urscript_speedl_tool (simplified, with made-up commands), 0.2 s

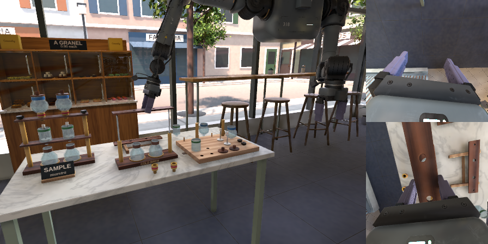R -182 197 1021, -29 95 -14, -43 0 90, 53. L 601 214 865, 0 100 0, 98 0 21, 94. Base. Camera 1181, 0 25 97, 100 2 0

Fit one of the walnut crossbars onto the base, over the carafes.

right: speedl(in_tool([-0.009, 0.004, 0.020, 0.00, 0.00, 0.00]), a=5)
right: rq_move(140)
left: speedl(in_tool([0.000, 0.000, 0.000, 0.00, 0.00, 0.00]), a=5)
left: rq_move(0)
set_base([0.000, 0.000, 0.00])
